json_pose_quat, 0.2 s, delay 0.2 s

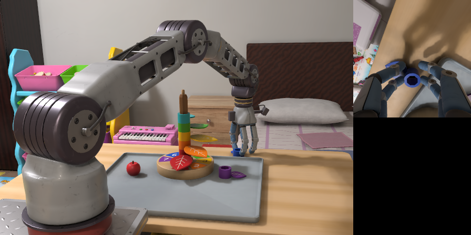R 984 -289 31, 1 0 -100, -87 -50 0, 26, tips 18 -21 146, 18 21 146, -18 25 147, -18 -25 147. Base. Camera -424 -379 504, 94 21 -25, 21 -98 -3
{"arm": {"position": [0.984, -0.289, 0.031], "rotation": [0.000, -0.865, 0.502, -0.004], "gripper": 0.026, "thumb": [0.018, -0.021, 0.146], "index": [0.018, 0.021, 0.146], "middle": [-0.018, 0.025, 0.147], "ring": [-0.018, -0.025, 0.147]}, "base": [0.000, 0.000, 0.000]}

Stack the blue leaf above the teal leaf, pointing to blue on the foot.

{"arm": {"position": [0.984, -0.289, 0.035], "gripper": 0.007, "thumb": [0.018, -0.014, 0.144], "index": [0.018, 0.010, 0.142], "middle": [-0.018, 0.011, 0.143], "ring": [-0.018, -0.011, 0.142]}}
